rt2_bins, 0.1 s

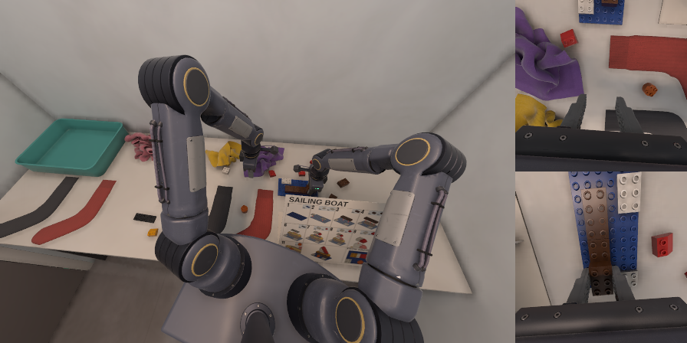R 500 -66 47, 1 0 -100, 97 25 1, 31. L 442 199 142, 0 0 -100, -98 -21 0, 44. Base. Head 20 57. Camera 37 25 809, 51 19 -84, 35 -94 0

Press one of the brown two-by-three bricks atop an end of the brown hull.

0 129 128 130 128 128 128 255 128 128 128 128 128 128 154 128 128 128 128 128
